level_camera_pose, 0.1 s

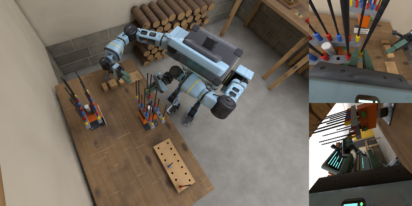R -105 938 670, 82 0 -57, 0 100 0, 44. L 15 882 549, -78 57 -25, -29 1 96, 14. Base. Camera 1876, 6 88 47, 100 -7 0
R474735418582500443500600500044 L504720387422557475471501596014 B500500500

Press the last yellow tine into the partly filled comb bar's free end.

R474735417 L504723387422557476471501596000
